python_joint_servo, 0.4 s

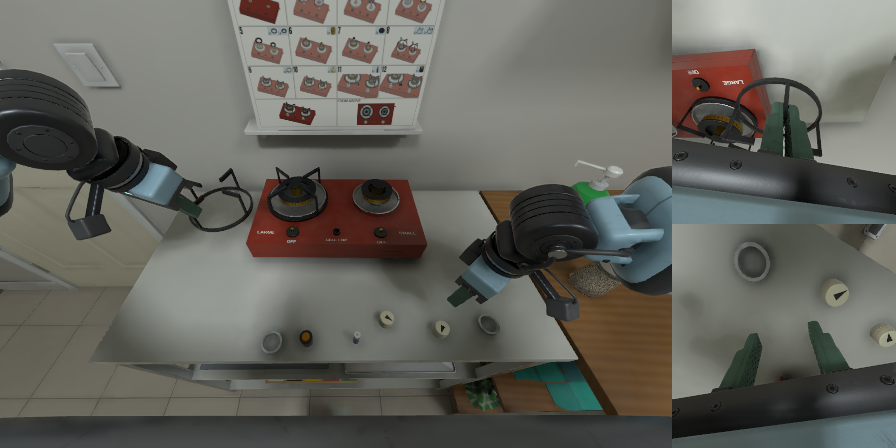R joints 134 60 -112 131 -96 74 -147, 404 -246 67, 4 3 -100, -62 79 0, 52. L joints 132 63 -91 120 85 -78 39, 511 266 178, 32 -11 -94, 34 94 0, 4. Torso joints 315. Base. Head 0 50. Camera 220 0 482, 64 0 -76, 0 -100 0
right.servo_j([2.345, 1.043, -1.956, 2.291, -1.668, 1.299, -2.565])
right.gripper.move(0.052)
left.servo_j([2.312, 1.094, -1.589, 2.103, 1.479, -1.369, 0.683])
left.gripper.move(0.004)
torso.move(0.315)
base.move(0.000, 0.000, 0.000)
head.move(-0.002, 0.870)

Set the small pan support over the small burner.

right.servo_j([2.302, 1.245, -2.016, 2.361, -1.750, 1.321, -2.659])
left.servo_j([2.346, 0.902, -1.552, 2.193, 1.507, -1.400, 0.853])
left.gripper.move(0.000)
torso.move(0.317)
head.move(-0.001, 0.868)
